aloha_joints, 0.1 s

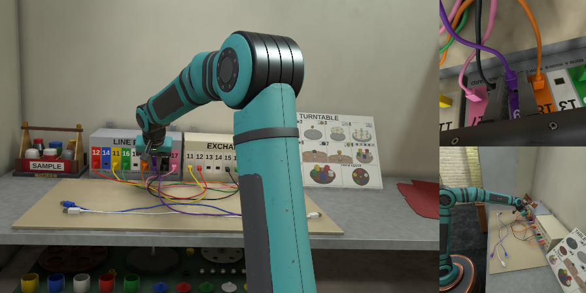R joints -13 13 97 -20 39 34, 880 133 65, 57 -9 -82, 17 99 0, 14. Camera -344 260 381, 94 -27 -19, -26 -96 6
[-0.219, 0.219, 1.689, -0.348, 0.680, 0.597, 0.13]

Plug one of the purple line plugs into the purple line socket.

[-0.219, 0.224, 1.683, -0.347, 0.682, 0.594, 0.00]
